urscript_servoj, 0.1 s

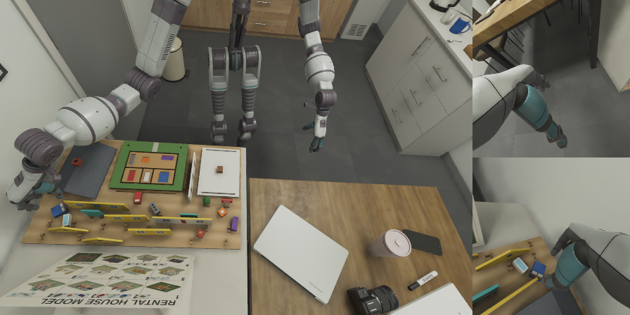R joints 26 27 32 80 -5 -76 31, 571 -796 853, 0 0 -100, 39 -92 0, 34, tips 21 21 153, 22 95 155, 8 54 93. L joints -25 28 6 109 29 -46 7, 304 391 620, -14 -9 -99, -99 -3 15, 119, tips 22 14 152, 30 -130 154, 6 -130 154. Torso joints 555. Base. Camera 964 -267 1661, -49 17 -85, 20 98 8
servoj([0.4505, 0.4660, 0.5659, 1.3973, -0.0957, -1.3266, 0.5413]) # right
rq_move(183) # right
set_thumb([0.021, 0.021, 0.153]) # right
set_index([0.022, 0.095, 0.155]) # right
set_middle([0.008, 0.054, 0.093]) # right
servoj([-0.4364, 0.4861, 0.1068, 1.9031, 0.5043, -0.8000, 0.1147]) # left
rq_move(0) # left
set_thumb([0.022, 0.014, 0.152]) # left
set_index([0.030, -0.130, 0.154]) # left
set_middle([0.006, -0.130, 0.154]) # left
set_torso([0.555])
set_base([0.000, 0.000, 0.0000])

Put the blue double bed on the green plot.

servoj([0.4494, 0.4649, 0.5663, 1.3886, -0.0960, -1.3163, 0.5425]) # right
set_thumb([0.021, 0.020, 0.153]) # right
set_index([0.021, 0.096, 0.155]) # right
set_middle([0.008, 0.055, 0.093]) # right
